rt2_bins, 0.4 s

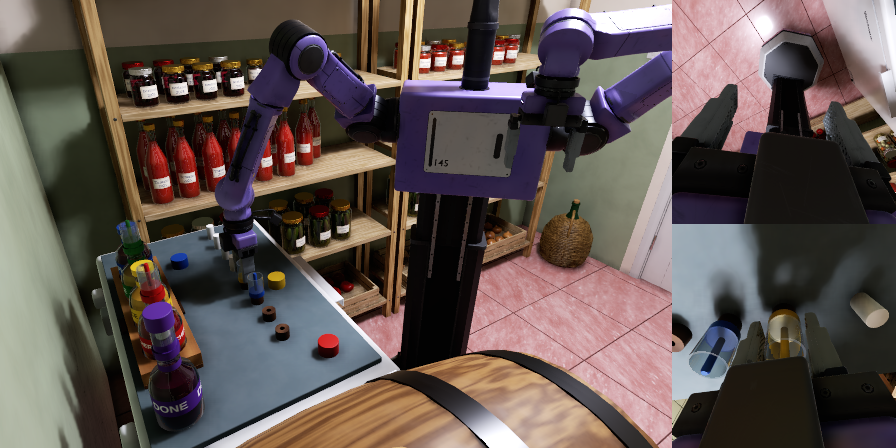R 305 -509 910, -1 0 -100, -75 -67 0, 44. L 321 102 1239, 0 0 -100, 0 -100 0, 94. Base. Camera 1154 -123 1522, -87 -16 -47, -18 98 0

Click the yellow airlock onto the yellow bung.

0 128 128 127 128 128 128 136 128 128 128 128 128 128 0 128 128 128
